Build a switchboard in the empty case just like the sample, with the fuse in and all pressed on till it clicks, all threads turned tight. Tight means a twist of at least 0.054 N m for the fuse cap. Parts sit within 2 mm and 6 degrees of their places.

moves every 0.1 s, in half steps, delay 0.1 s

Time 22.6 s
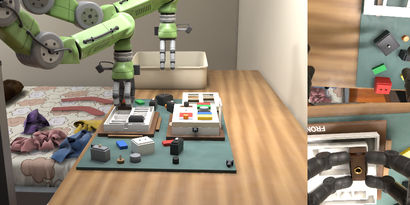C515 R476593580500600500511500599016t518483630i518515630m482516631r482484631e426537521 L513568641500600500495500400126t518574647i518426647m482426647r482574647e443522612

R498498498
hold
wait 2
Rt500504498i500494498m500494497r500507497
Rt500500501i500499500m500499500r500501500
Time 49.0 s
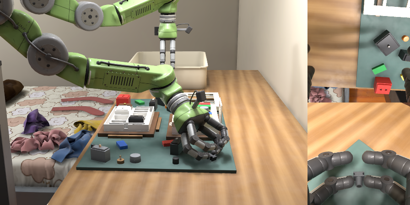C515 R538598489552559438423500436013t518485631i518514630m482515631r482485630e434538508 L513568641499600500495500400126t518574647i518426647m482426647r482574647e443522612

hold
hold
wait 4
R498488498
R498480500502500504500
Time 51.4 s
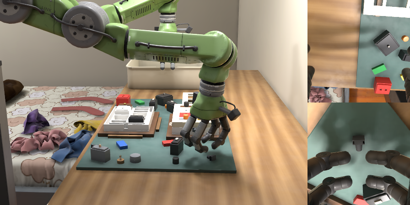C515 R531597498491599511423500436017t518483630i518516631m482517631r482483630e461519497 L513568641500600500495500400126t518574647i518426647m482426647r482574647e443522612

R498502498493498495500
R496506500489498489500
R496510502485500488500
R494518501487500489500
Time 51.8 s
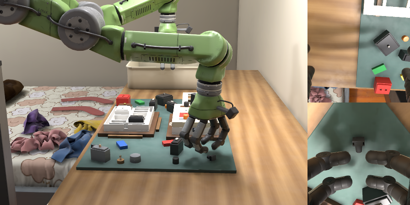C515 R531598497496600505424500436017t518483630i518516631m482517631r482483630e458521498 L513568641499600500495500400126t518574647i518426647m482426647r482574647e443522612

R496522500493500493500
R496522500
R500516500498500498500
hold
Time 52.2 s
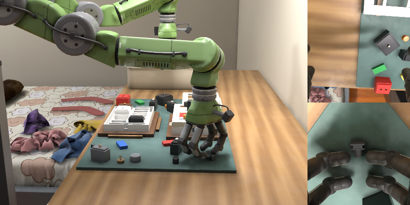C515 R531603498500600500423500436017t518483630i518516631m482517631r482483630e455524499 L513568641500600500495500400126t518574647i518426647m482426647r482574647e443522612

R498502498
hold
hold
Rt500504500i500497500m500497500r500502500
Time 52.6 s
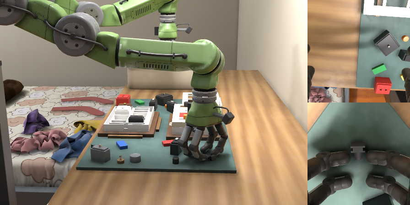C515 R531604497500600500423500436017t518483630i518516631m482517631r482483630e455525500 L513568641500600500495500400126t518574647i518426647m482426647r482574647e443522612

Rt500506500i500495500m500495500r500505500
Ri500495500m500495500
Rt500504500i500495500m500495500r500505500
Rt500503500i500495500m500495500r500505500
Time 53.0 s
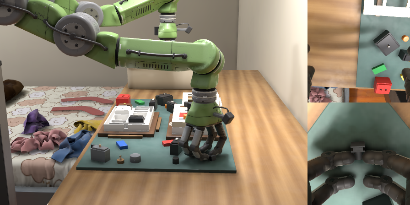C515 R531604497500600500423500436007t518489630i518512631m482512631r482487630e455525500 L513568641499600500495500400126t518574647i518426647m482426647r482574647e443522612

Rt500498500i500499500m500495500r500505500
Ri500500499m500495500r500505500
Rm500495500r500505500
Rt500502500i500497499m500498499r500501499
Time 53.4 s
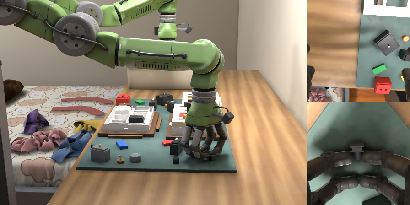C515 R531604497500600500423500436007t518488630i518511631m482507631r482493631e455525500 L513568641500600500495500400126t518574647i518426647m482426647r482574647e443522612

Rt500505498i500493497m500495496r500504496
Rt500507497i500489495m500492494r500508494
Rt500507497
hold
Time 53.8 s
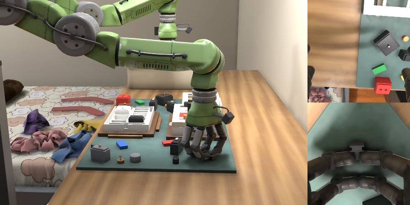C515 R531604497500600500423500436003t518489630i518509630m482505630r482494629e455525500 L513568641500600500495500400126t518574647i518426647m482426647r482574647e443522612

R498496500m500492496
R498490500
R498480500i500490494
R498466500
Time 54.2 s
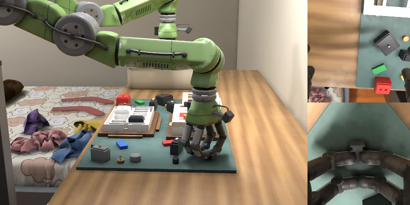C515 R531602498500600500423500436003t518490631i518509631m482505630r482494629e455525500 L513568641499600500495500400126t518574647i518426647m482426647r482574647e443522612

R496438502
R493414511500504500500
R480420538502510502500
R464444571502516504500
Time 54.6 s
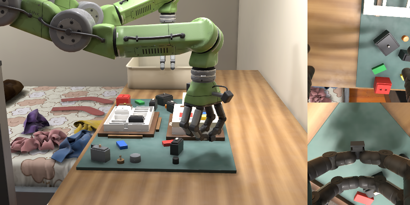C515 R530589499501600500422501437003t518490631i518509631m482505630r482494629e453522500 L513568641499600500495500400126t518574647i518426647m482426647r482574647e443522612

R452472592502522504500
R449490600504524504500
R449500602504524504500
R449500602504524504500
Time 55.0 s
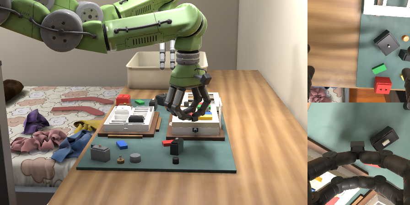C515 R521584518500600502414501450003t518490631i518509631m482505630r482494629e445523505 L513568641499600500495500400126t518574647i518426647m482426647r482574647e443522612

R449500602504524504500
R447500603506524503500
R447500601506524501500
R447498601506524501500
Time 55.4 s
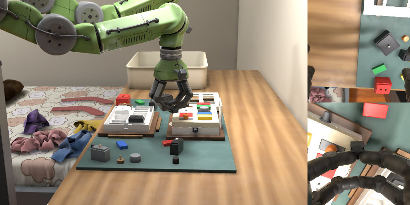C515 R510584540499600505406500466003t518490631i518509631m482505630r482494629e439526511 L513568641499600500495500400126t518574647i518426647m482426647r482574647e443522612

R449500600504524502500
R449498600504524502500
R449498600506524501500
R449498600506522501500
